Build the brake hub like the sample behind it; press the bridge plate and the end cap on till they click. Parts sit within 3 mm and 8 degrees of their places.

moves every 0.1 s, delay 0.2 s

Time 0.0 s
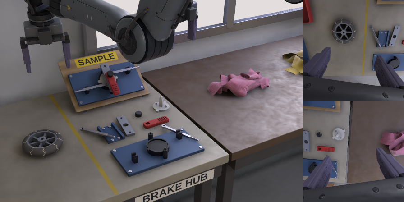C530 R525631573500600500571500570094e597568522 L431624511500600502595500530094e498577451

hold
B500496498
B499484494
B497470488
B495457483
B494448480
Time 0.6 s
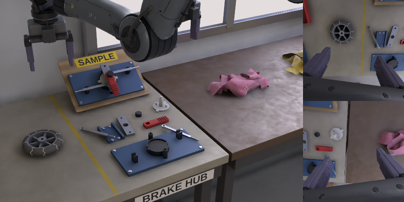C530 R530631575499600500572500569094e600568523 L435624514500600502596500529094e500577453

B494443479
B495445479
B495450480
B496459484
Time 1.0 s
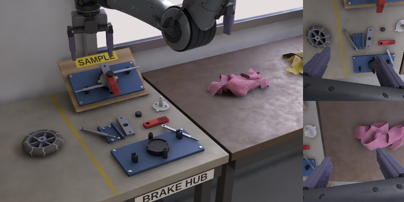C530 R561631587500600500576500564094e624568530 L462625532500600502597499523094e521577466

B497472489
B499487495
hold
hold
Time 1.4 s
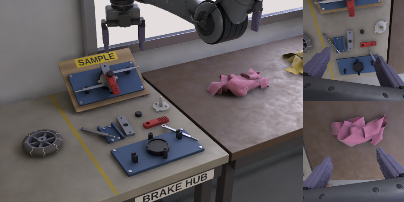C530 R582631594500600500579500561094e646568535 L481625544500600502598499519094e539577476

hold
hold
hold
hold
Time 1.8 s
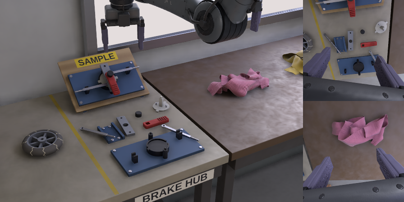C530 R581631594500600500579500561094e646568535 L480624544500600502598500519094e540577476

L510502507501502500466
L521505516502504500500
L531512523504508501500
L535518526507512501500
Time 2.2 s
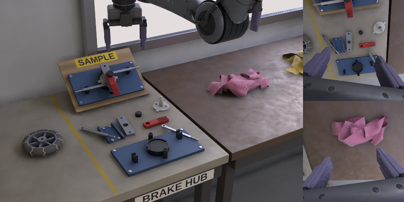C530 R581631594500600500579500561094e646568535 L483625546500600503599499517094e541578477

L535526526508515500500
L533532525508516500500
L529538523509515500500
L524543519509515500500
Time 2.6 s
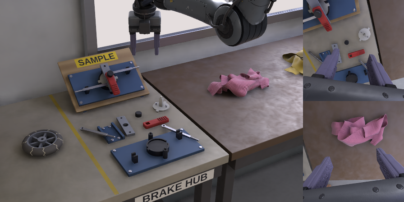C530 R581631594500600500579500561094e646568535 L498634557501599512600499498060e551579479

L519546514509516499500
L515547511508516498500e503496509
L511545508508514498500
L506541505507512498500
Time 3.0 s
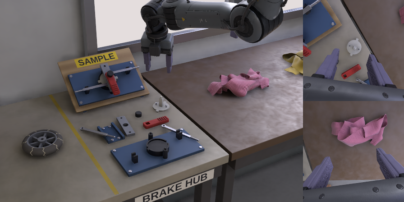C530 R581631594500600500579500561094e646568535 L508654565507597524597500474060e561579484

L503533503505508499500
L500524502503505499500
L500514500
hold
